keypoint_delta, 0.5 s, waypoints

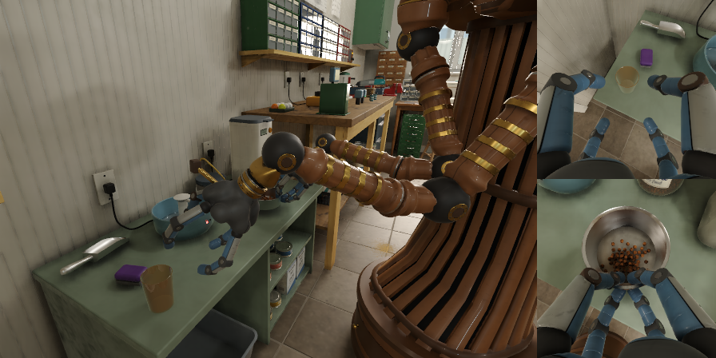R 53 466 1048, -60 80 3, 60 43 67, 15, tips 0 -17 178, 16 -1 177, -1 17 177, -17 2 177. L -165 342 516, -68 73 4, -47 -48 74, 103, tips 0 62 179, 61 0 179, 0 -61 179, -62 1 179. Camera 524, 0 35 94, 100 0 0

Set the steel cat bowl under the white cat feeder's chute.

R500497501508506510491493491t500504498i494501497m501495497r506498497 L500500500498498503502502496t500500500i500500500m500500500r500500500
